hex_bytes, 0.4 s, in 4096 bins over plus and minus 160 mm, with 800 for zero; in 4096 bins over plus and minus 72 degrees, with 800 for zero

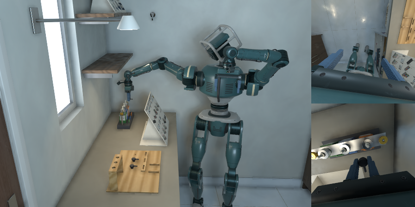R -232 697 2073, 0 100 0, 4 0 100, 24. L 392 422 1395, 0 100 0, -95 0 32, 110. Base. Camera 1683, 0 34 94, 100 1 0

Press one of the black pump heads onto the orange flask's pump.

9809007B38047FE801FFF800800800800800800000800800800
